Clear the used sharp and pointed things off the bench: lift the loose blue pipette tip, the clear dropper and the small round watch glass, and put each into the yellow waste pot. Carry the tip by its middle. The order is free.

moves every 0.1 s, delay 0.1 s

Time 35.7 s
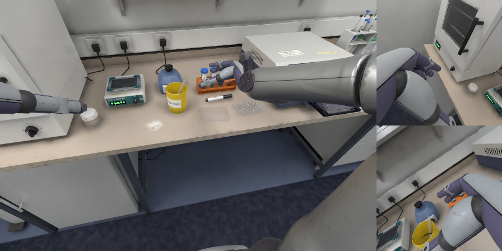C545 R516582392416541536539499592106t517490636i528612638m506613638r489531588 L446542296502569573599491506105t517512636i528385637m505384638r482384634

done
